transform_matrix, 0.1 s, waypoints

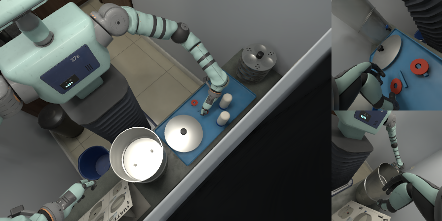R 429 -219 379, 0 0 -100, -17 99 0, 24, tips 13 21 104, 18 58 105, 3 58 106. L 446 381 32, 8 2 -100, -27 96 0, 29, tips 13 -11 91, 13 -68 91, 5 -37 63. Base. Camera 611 15 989, -31 20 -93, 68 73 -7
right matrix: -0.985 -0.171 0.002 0.429 -0.171 0.985 0.001 -0.219 -0.002 0.001 -1.000 0.379; gripper: 0.024; thumb: 0.013 0.021 0.104; index: 0.018 0.058 0.105; middle: 0.003 0.058 0.106
left matrix: -0.961 -0.266 0.077 0.446 -0.265 0.964 0.017 0.381 -0.079 -0.004 -0.997 0.032; gripper: 0.029; thumb: 0.013 -0.011 0.091; index: 0.013 -0.068 0.091; middle: 0.005 -0.037 0.063
base: 0.000 0.000 0.000

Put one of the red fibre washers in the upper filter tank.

right matrix: -0.988 -0.156 0.003 0.429 -0.156 0.988 -0.004 -0.218 -0.002 -0.004 -1.000 0.379; gripper: 0.023; thumb: 0.013 0.022 0.104
left matrix: -0.961 -0.266 0.077 0.446 -0.265 0.964 0.019 0.381 -0.080 -0.002 -0.997 0.012; gripper: 0.030; thumb: 0.013 -0.010 0.091; middle: 0.005 -0.037 0.062
